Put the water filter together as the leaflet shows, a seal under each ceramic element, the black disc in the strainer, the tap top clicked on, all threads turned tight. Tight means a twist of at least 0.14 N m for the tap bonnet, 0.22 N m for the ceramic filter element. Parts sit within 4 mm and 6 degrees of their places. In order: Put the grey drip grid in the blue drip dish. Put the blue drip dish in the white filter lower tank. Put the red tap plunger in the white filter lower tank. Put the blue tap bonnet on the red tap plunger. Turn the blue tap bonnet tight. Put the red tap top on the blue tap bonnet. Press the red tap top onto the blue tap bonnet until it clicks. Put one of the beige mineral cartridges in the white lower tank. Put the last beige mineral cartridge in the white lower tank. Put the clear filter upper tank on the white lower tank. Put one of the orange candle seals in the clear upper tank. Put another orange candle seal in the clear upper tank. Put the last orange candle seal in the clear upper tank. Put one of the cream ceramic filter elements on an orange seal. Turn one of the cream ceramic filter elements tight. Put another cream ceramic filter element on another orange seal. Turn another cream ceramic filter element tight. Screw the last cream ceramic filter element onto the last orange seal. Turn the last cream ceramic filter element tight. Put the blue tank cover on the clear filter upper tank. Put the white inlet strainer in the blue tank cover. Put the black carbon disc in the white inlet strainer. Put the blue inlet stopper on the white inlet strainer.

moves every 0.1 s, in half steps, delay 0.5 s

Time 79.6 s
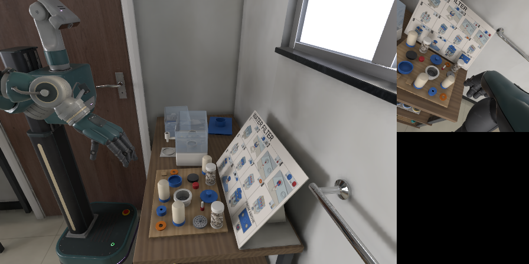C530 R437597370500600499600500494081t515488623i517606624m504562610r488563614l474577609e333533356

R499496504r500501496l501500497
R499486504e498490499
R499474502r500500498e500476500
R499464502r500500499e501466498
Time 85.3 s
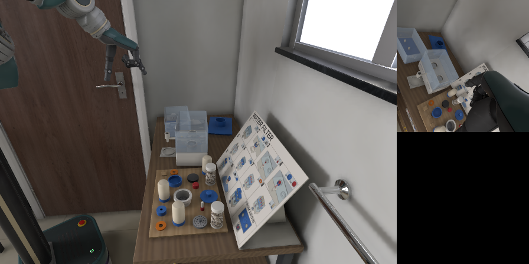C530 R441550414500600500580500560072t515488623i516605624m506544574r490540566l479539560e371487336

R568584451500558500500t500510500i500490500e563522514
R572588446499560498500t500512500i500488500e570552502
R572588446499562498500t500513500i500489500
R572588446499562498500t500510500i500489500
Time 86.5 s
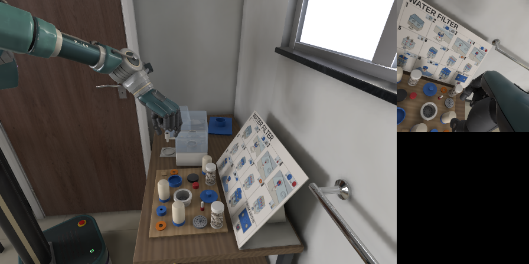C530 R477593388500600500593500464020t515522625i516570626m506544574r490540566l479539560e401517341

R536558475498534499500
R519544485498520499500
R506530493
R498516499499502498500i500501500
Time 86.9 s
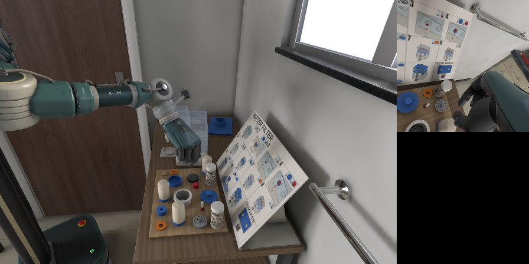C530 R494613375500600501566501425003t516533622i516558623m507544573r490540565l479539558e406554349

hold
R498498501
hold
R498500501
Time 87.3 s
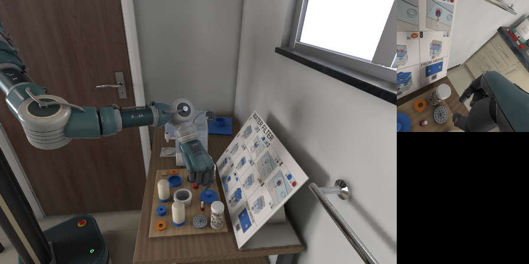C530 R500623371499600500553500415013t515528624i515566625m506544574r490540566l479539559e410564359

R497512497
R496526493500502500500
R493548488
R492566485501502498500
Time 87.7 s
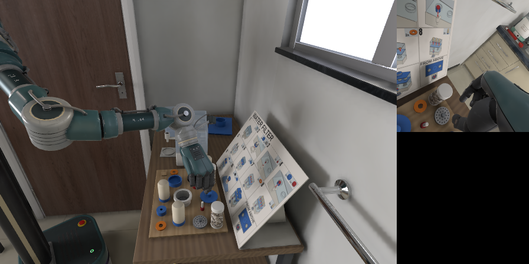C530 R500624371500600499552499415014t515527624i515567625m506544575r490540566l479539559e410564359

R490570485501502498500e497522516
R489562486500502500500
R493544490500502500500
R493528494
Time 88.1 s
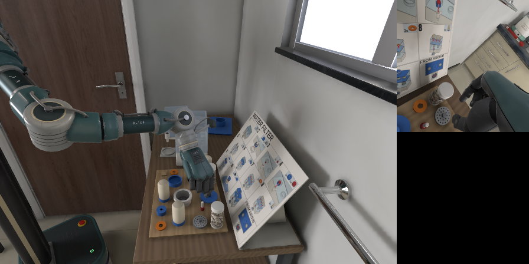C530 R500630369500600500552500414014t515527624i515567625m506544575r490540566l479539559e409566360

R495512496
R496502499
hold
hold
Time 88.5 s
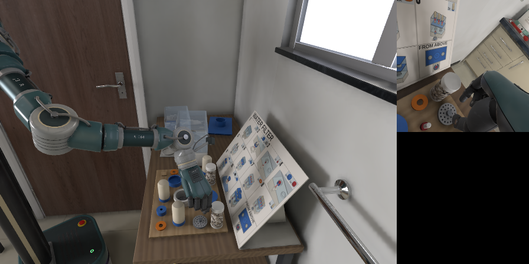C530 R498644366500600500551500414014t515527624i515567625m506544575r490540566l479539559e409571363

hold
hold
R496496501
R494496500
hold
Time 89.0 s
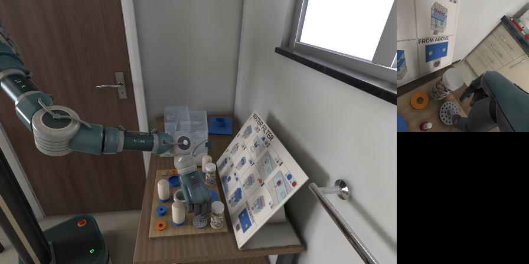C530 R498646366500600500551500414014t515527624i515567625m506544575r490540566l479539559e408571364

R496496501
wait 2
R498508501
R498520501t500502500i500498500
R496530501
R498532501t501506499i501494499m500500498r500500498l500500499
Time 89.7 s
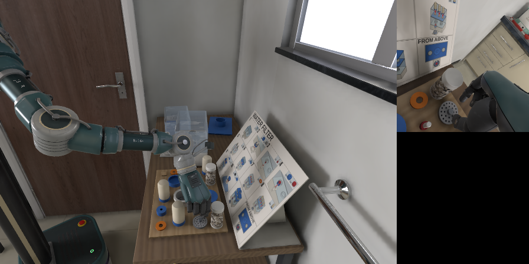C530 R498645366500600500550500414014t515527624i515567625m506544575r490540566l479539559e408571363

R496526501t500503500i500497500m500500499r500500499l501500500
R496518501i500497499
R496508499t500499501i500501501m500500501r500500501l500500501
Rt500501500i500499500
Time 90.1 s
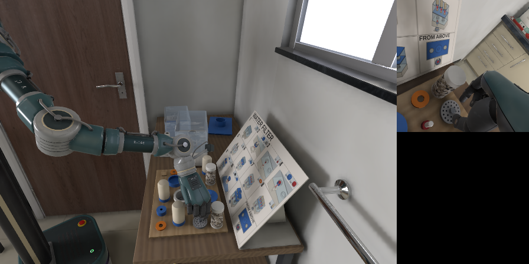C530 R498650366500600500551500414011t515528624i515565625m506544574r490540566l479539559e408573365

R498498501t501505499i501494499m500500499r500501498l500500499
Rt500504500i500496500m500500501r500501500l501500500
Rt500503500i500497500
Rt499498501i499502501m500500501r500500501l500500501
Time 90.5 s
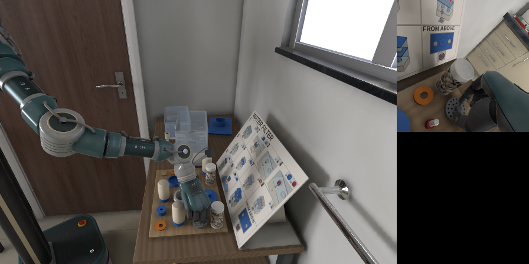C530 R498654366500600500551500414008t515530624i516563625m506544574r490540566l479539559e409575368

Rt500502499i500498499m500500499l500500499
Rt500508498i501492498m500500497r500500497l500500497
hold
Rm500500497r500500497l501500497
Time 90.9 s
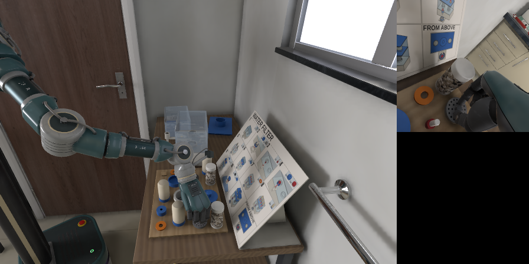C530 R498654366500600500551500414003t515534624i516559625m506544575r490541566l479539560e409575368

Rt501507498i501493498m500500497r500500497l501501498
Rt501508498i501492497m500500497l501501498
Rm500500497r500500497l500500498
R496496501m500500497r500500497l500500498
R496484501t501509497m500500497l500500498
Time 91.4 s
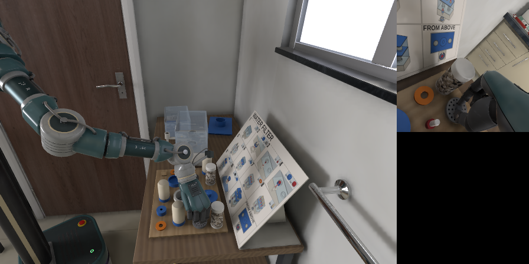C530 R498654366500600500551500414000t515535624i516557625m506544572r490541563l479539557e409575368

R498470499m500500497r500501497l500501498
R496448499m500500497
R494434507500498500500t501510497i501492497m500500497l500501499
R480438532500480500500t502510497i502491497m500501498r499501499l500501499
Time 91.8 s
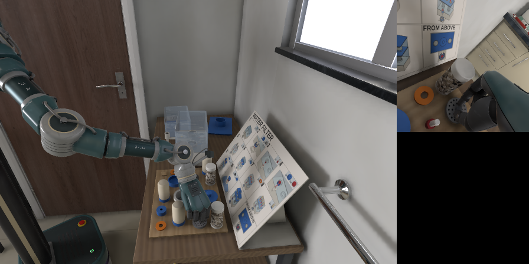C530 R498654366500600500551500414000t515535624i516557625m507544568r490540560l479540554e409575368

R467456563500462500500t502511497i502490497e485466452
R455476585500450500500m500501499r499501499
R450494594500444500500r500501499
R447502597500440500500
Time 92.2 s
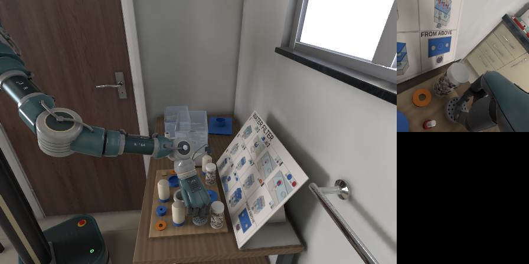C530 R498646366500600500551499414000t515535624i516557625m507544565r491541557l479541552e408571363

R449504596502440501500t500506498i500494498
R452502592502442501500t499497502i499503502m499498512r500498510l501497509
R468502559502462501500t499500502i499501502
R486500521t500501501i500499501
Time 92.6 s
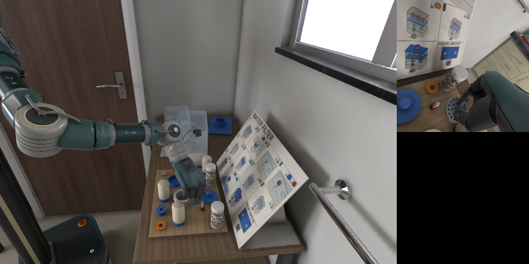C530 R491639380501600499573499431000t516541623i517552624m507545563r490542556l478542551e404565353

Rt500503500
R498498499t500506498i501494498m500501500l500501499
R498498501500500500500t501509497i502491497m501500497r500500498l500500498
R499500498496492499500t501503499i501497499m501500498
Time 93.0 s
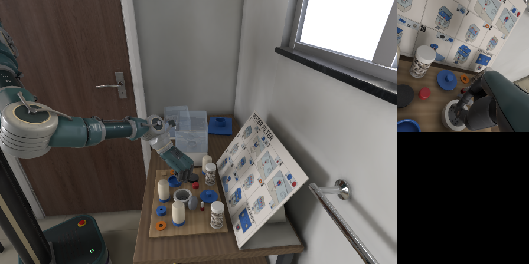C530 R481640399501600499594499467000t515539624i516553625m506543569r490541561l479539555e402563350

R502502492488480499500t500487501i499513501m500500499r500500499l501500500
R506502485482466499500t500473500i498527500m500500502r500500502l500500501
R509504484475456499500t500472500i498529500
R509504482471450500500l500500501
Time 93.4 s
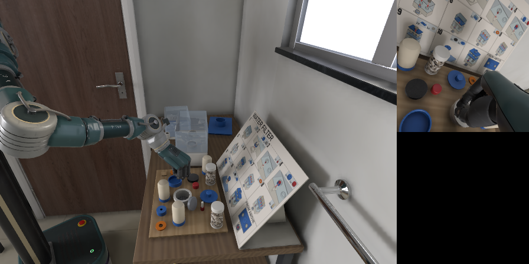C530 R481640400500600500595500469000t515541624i517552626m506544574r490541566l479539559e402563350

R510506480471448500500
R510504480471448498500t500497500
R508504479471448498500
R508504479471448498500
